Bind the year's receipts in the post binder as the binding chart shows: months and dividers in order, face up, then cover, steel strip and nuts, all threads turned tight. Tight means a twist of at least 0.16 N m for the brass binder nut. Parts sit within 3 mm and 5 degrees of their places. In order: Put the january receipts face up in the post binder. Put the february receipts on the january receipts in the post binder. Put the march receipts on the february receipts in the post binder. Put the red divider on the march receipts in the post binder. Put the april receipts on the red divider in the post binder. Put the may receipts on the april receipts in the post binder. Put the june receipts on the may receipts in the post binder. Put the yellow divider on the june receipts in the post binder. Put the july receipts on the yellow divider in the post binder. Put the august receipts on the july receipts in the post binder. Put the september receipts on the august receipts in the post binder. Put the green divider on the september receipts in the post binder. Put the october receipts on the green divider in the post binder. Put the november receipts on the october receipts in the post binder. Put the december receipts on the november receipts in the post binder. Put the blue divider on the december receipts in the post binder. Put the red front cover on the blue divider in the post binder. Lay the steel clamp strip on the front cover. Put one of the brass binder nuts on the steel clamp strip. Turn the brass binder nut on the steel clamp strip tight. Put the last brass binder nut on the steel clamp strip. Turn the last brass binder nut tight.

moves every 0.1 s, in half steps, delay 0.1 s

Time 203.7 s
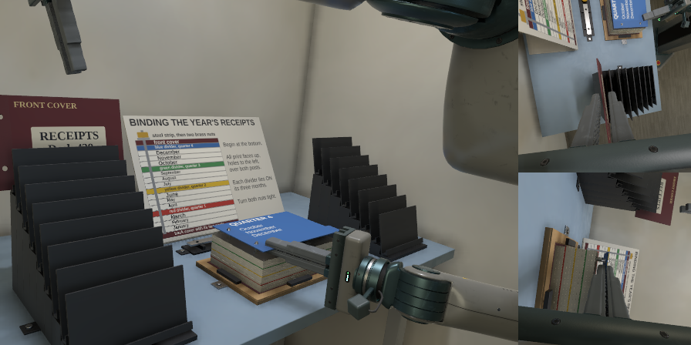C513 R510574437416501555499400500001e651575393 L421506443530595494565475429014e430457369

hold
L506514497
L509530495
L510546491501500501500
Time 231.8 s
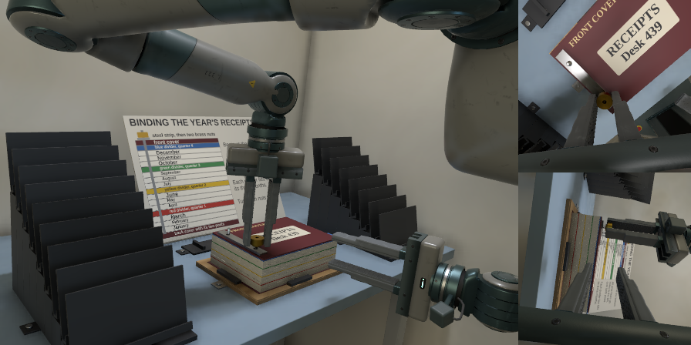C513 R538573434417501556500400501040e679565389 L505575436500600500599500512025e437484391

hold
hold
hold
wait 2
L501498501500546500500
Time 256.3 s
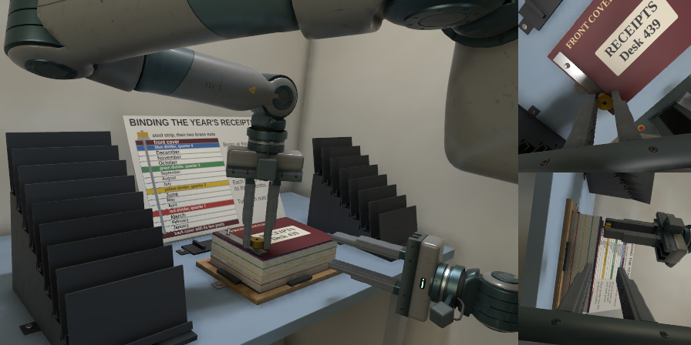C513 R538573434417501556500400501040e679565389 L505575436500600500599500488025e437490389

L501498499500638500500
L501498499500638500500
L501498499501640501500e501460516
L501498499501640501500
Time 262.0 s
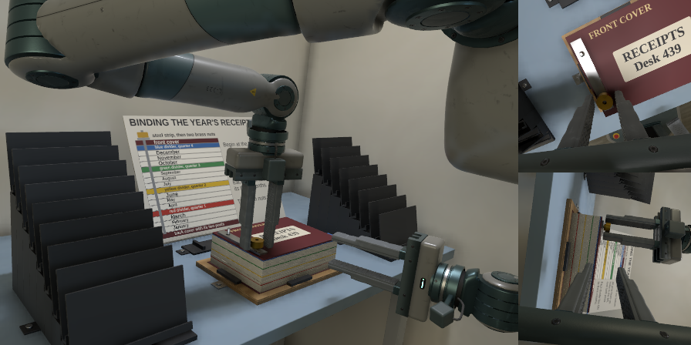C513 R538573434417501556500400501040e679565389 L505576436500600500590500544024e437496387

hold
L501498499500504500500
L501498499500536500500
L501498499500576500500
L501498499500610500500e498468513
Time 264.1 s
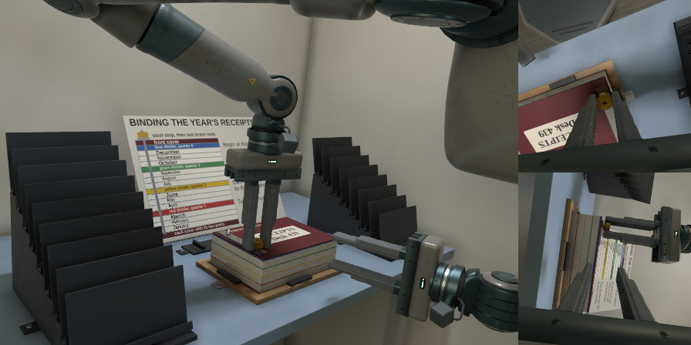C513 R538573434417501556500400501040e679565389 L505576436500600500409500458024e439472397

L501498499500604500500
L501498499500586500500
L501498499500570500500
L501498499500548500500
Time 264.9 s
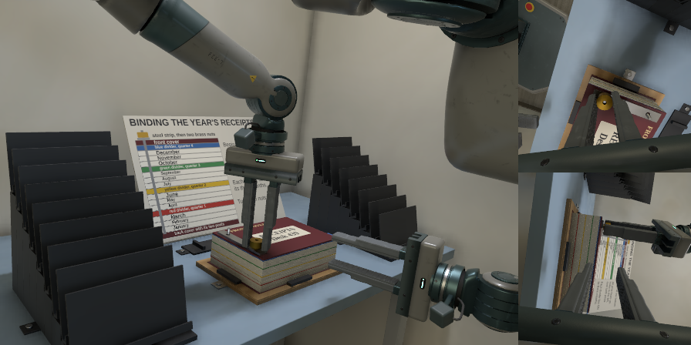C513 R538573434417501556500400501040e679565389 L505576436500600500405500530025e441466400

L501498499501502501513
hold
hold
hold
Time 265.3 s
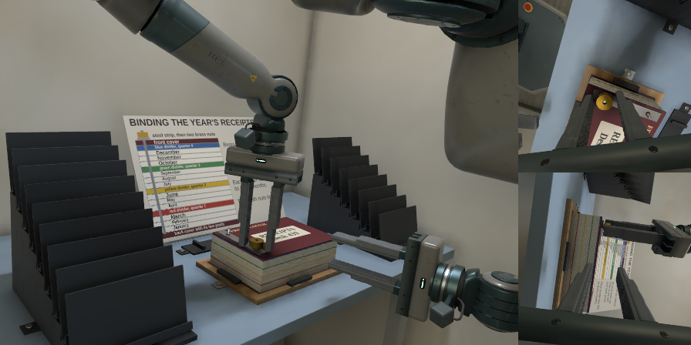C513 R538573434417501556500400501040e679565389 L505576436500600500405500531038e441466401

L501492501
L503474503500498500500
L501462513500490500500
L501464531500476500500
L499478550500464500500e510484518
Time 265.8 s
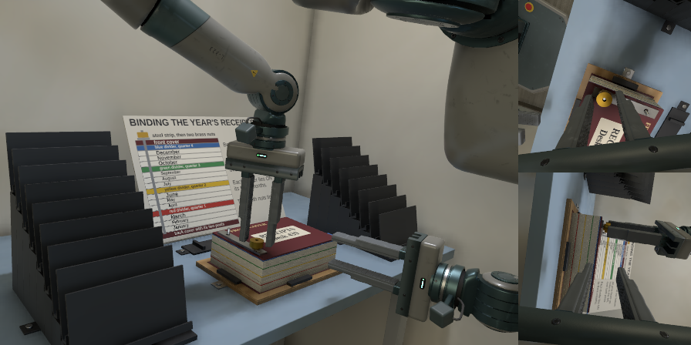C513 R538573434417501556500400501040e679565389 L505573437500600500405500530038e441464400

L499490562500456500500
L501496567500454500500
L501498567500452500500
L499498565500452500500
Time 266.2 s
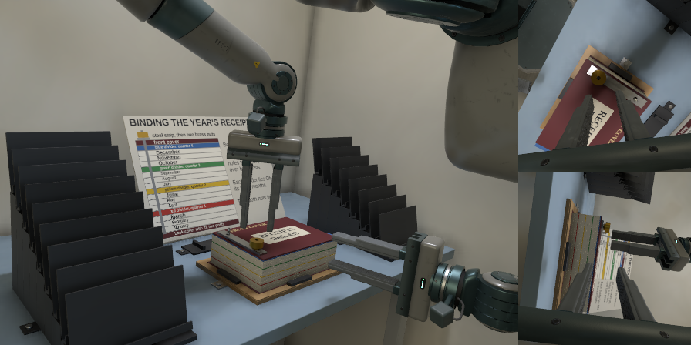C513 R538573434417501556500400501040e679565389 L504570446500600500400500507038e443462404

L499498565500452500500
L499498565501452499500
L499498565503452500500
L499498565501452501500e522504531
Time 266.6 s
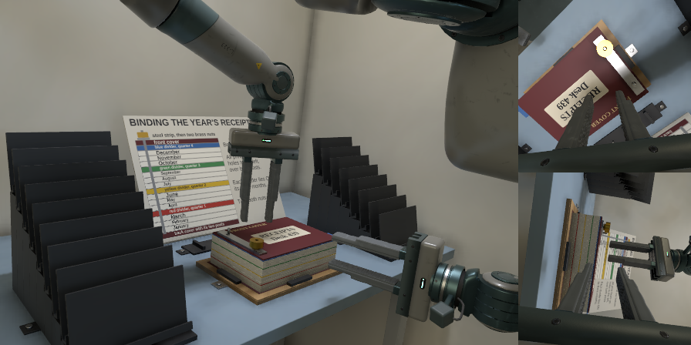C513 R539573434417501556500400501040e679565389 L504570458500600499402500478038e446464409

L499498565501452501500e526504535
Re499504499 L501496567501454501500e528506534
L499498565500454500500e527508533
L499498565500452500500
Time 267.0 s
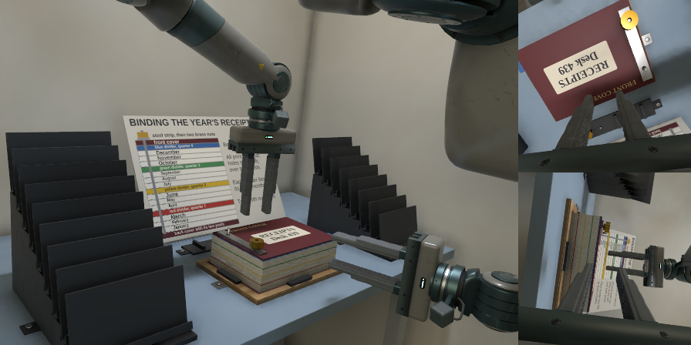C513 R539573434417501556500400501040e679564389 L504570469500600500413500451038e451465415

L499498565501452499500
L499498565503452500500
L499498565503452500500
L499502565501452501500
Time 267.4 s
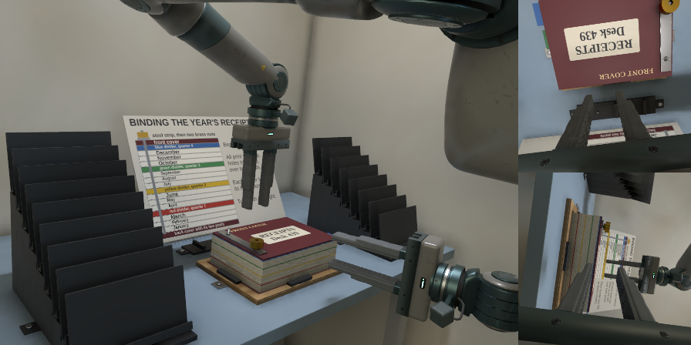C513 R539573434417501556500400501040e679565389 L503570482500600500432500426038e457467422

L499514565501452501500
L499530565501454501500
L499552565501454501500
L499568562501456499500
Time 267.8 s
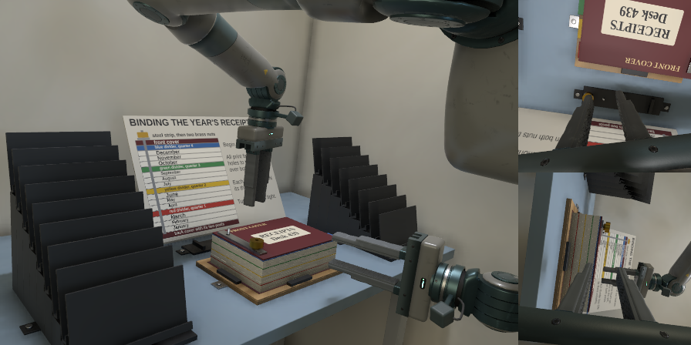C513 R539573434417501556500400501040e679565389 L503572492500600500453500412038e461471427

L498572555503460500500
L498560540503470500500
L499538523501482501500
hold
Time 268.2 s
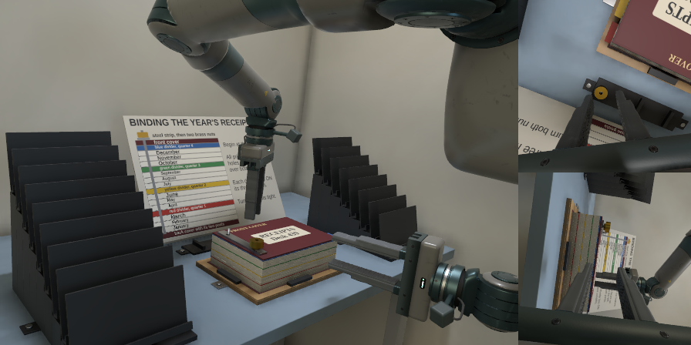C513 R539573434417501556500400501040e679565389 L503584502500600499475500403038e469481432

hold
hold
hold
hold
hold
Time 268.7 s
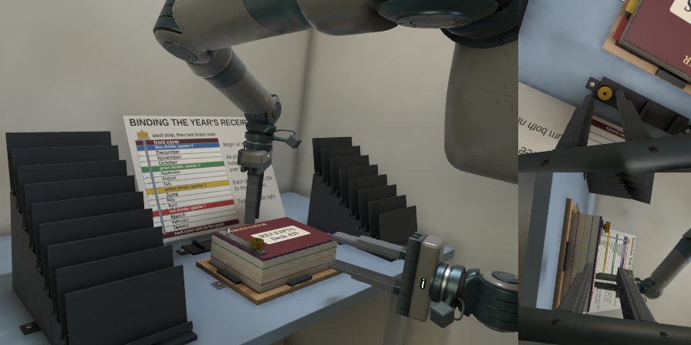C513 R539573434417501556500400501040e679565389 L503586503500600500478500402038e471483433

hold
L500496497
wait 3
L501512499
L504526499
L506536497
L503534497
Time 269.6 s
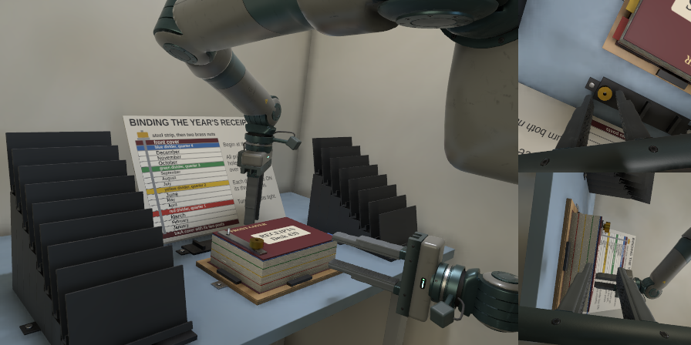C513 R539573434417501556500400501040e679565389 L503588503500600500478500402038e471484433

L503528497
L501522499
L501514499
hold
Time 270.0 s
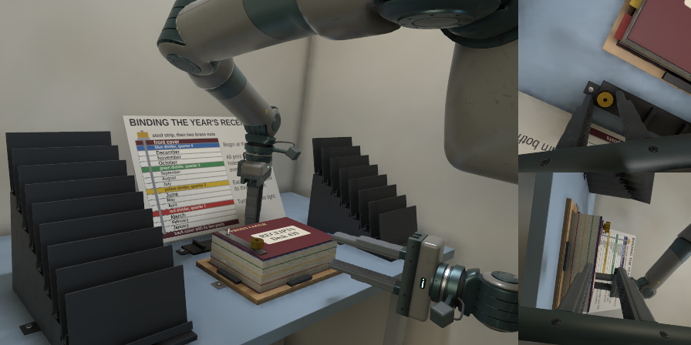C513 R539573434417501556500400501040e679565389 L503593503500600500478500402038e472488434

hold
hold
L500498497500500500462
hold
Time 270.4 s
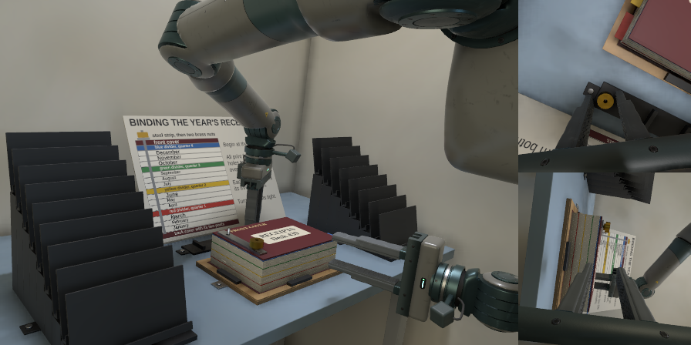C513 R539573434417501556500400501040e679565389 L503594503500600500478500402037e473488434

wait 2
L500496497
L500484497
L499470496501498499500
L497446484501490499500e477452489
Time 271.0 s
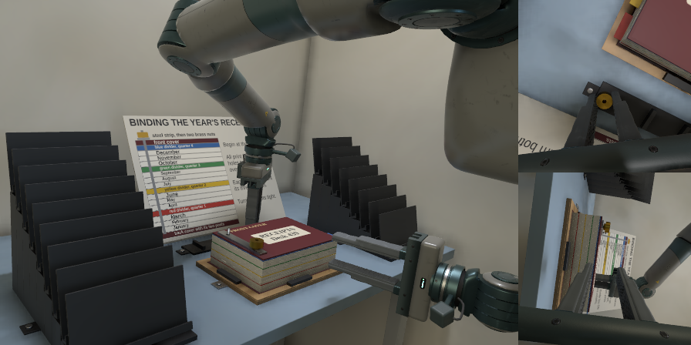C513 R539573434417501556500400501040e679565389 L503593503500600500478500402025e472488434

L495428470500478500500e467440484
L490414456500468500500e456430475
L489412443500460500500
L485418435499458499500
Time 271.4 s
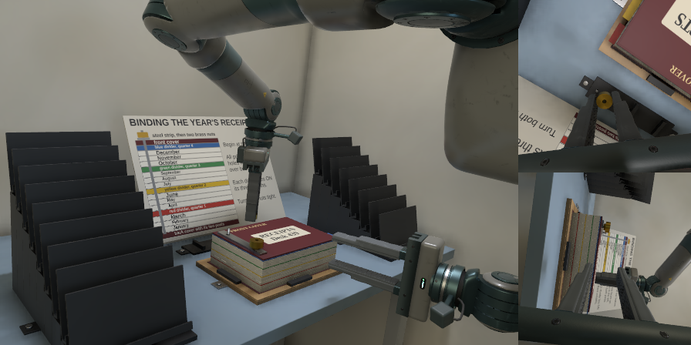C513 R539573434417501556500400501040e679565389 L502582498500600501491501400025e467479431

L485432430499456499500
L483452421499456499500
L482468414499456499500
L480482408497456500500
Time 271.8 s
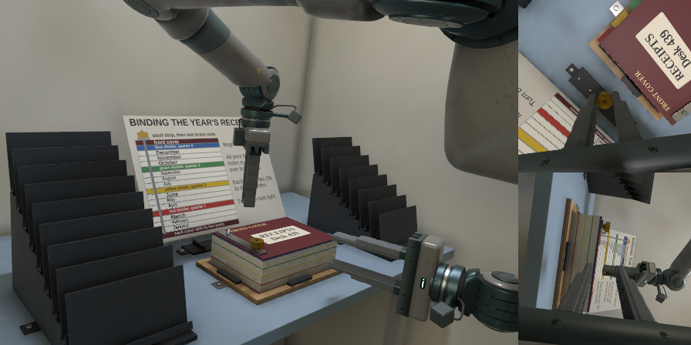C513 R539573434417501556500400501040e679565389 L499571486500600501517501402025e457468423

L480492405497456500500
L480496403497456500500
L480498403500456500500e455484438
L480498403500456500500e457486437
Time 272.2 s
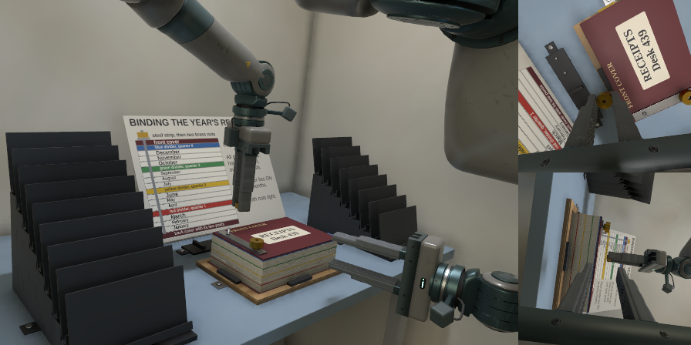C513 R539573434417501556500400501040e679565389 L495569470500600500542500409025e449464412

L480500405499458499500e458490435
Re499502499 L482502417499462499500
L485506433499470499500
L494506457500482500500
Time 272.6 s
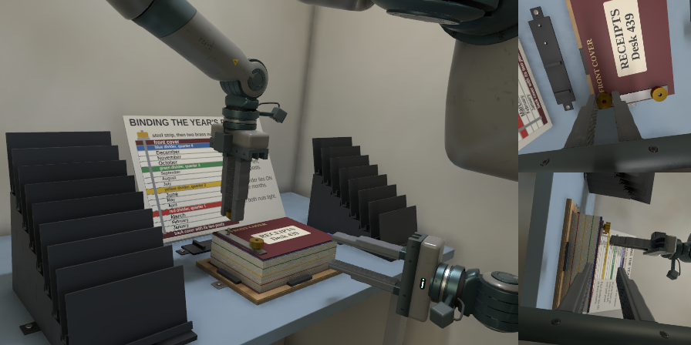C513 R538573434417501556500400501040e679564390 L492570455500600501563500422025e441462401

L498502480
hold
L501498499499498501500
hold
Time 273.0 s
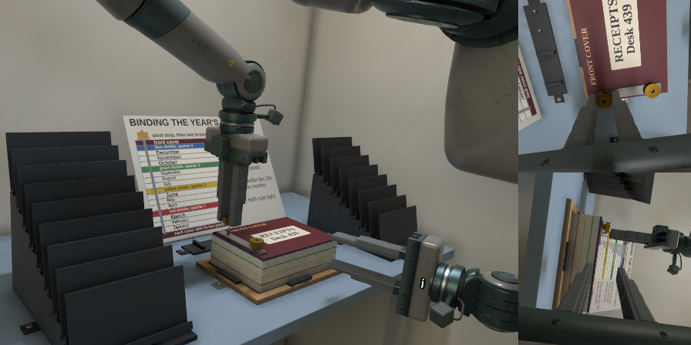C513 R538573434417501556500400501040e679565389 L491571451500600501567500426025e439463397

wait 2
L501500499
L502504496
L502508496
L502510496
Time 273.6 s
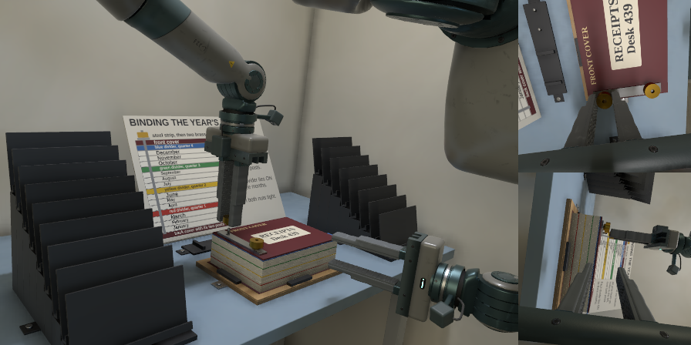C513 R538573434417501556500400501040e679565389 L491571451500600500568500426025e439463397

L501512499
L501512499
L501512499
L501512499
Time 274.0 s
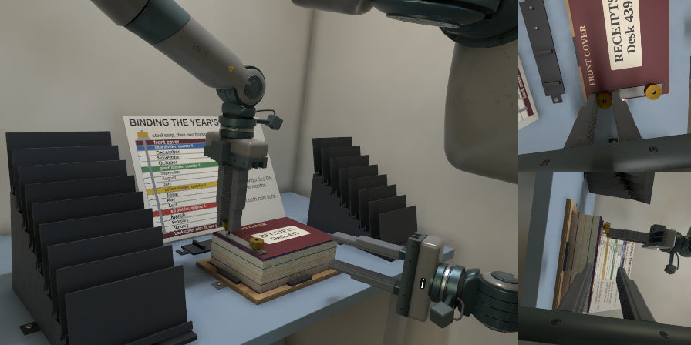C513 R538573434417501556500400501040e679565389 L491573451500600500568500426025e439465398

L501510499
hold
L501498499
hold
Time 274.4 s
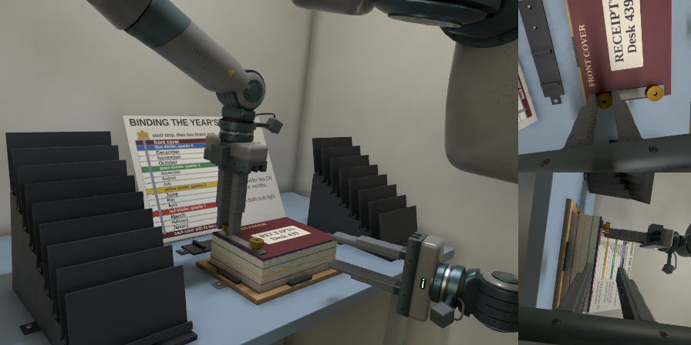C513 R539573433417501556500400501040e679565389 L491575451500600500568500426025e439466398

hold
hold
hold
hold
L501498499500542500500
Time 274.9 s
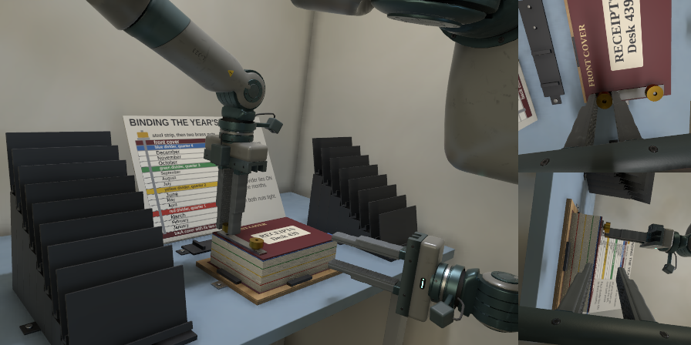C513 R538573434417501556500400501040e679565389 L491574451500600500568500426025e439466398

L501498499500584500500
L503498500500614500500e505486509
L503498500500622500500
L503498500500624500500
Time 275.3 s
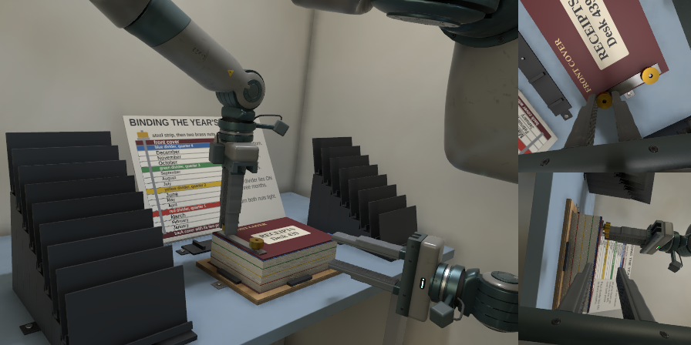C513 R538573434417501556500400501040e679565389 L491575451500600500527500404025e439465398

L503498500500626500500e508482512
Re500504497 L503498500500626500500
L503498500500626500500
L503498500500626500500e500508500
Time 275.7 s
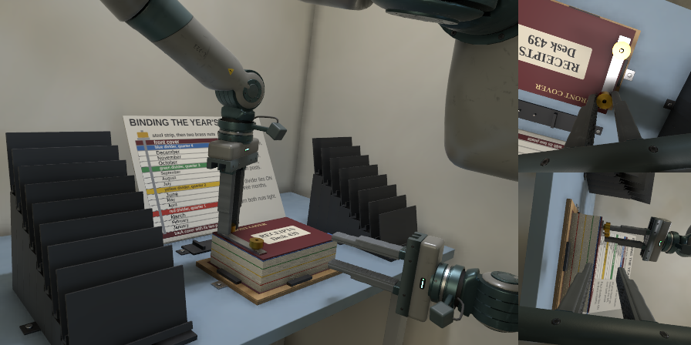C513 R538573434417501556500400501040e679564390 L491575451500600500455500411025e441462400

L501498499500626500500
L501498499500626500500
L503498497501626501500
L503498497501626501500
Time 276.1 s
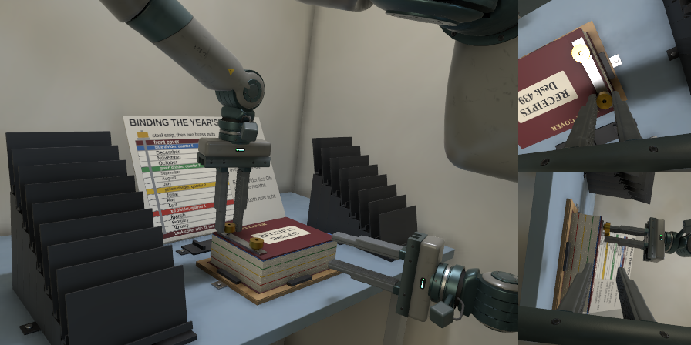C513 R539573434417501556500400501040e679564389 L491575451500600500403500474025e441462400

L503498497501626501500
L503498497499626501500
L503498497499618501500e509486513
L501498499499584501500
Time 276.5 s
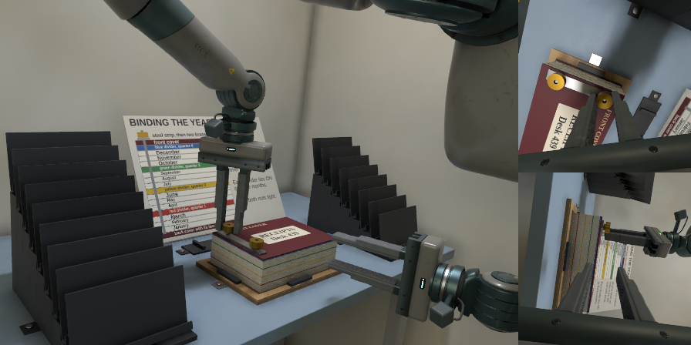C513 R538573434417501556500400501040e679564389 L491575451500600500411500546025e441460401

hold
L500498497501516501500
hold
hold
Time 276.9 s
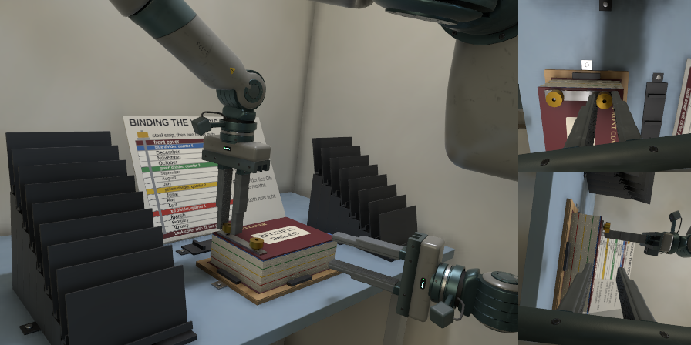C513 R539573434417501556500400501040e679564390 L491575451500600500422500562025e442459401

hold
L501498499500500500510
hold
hold
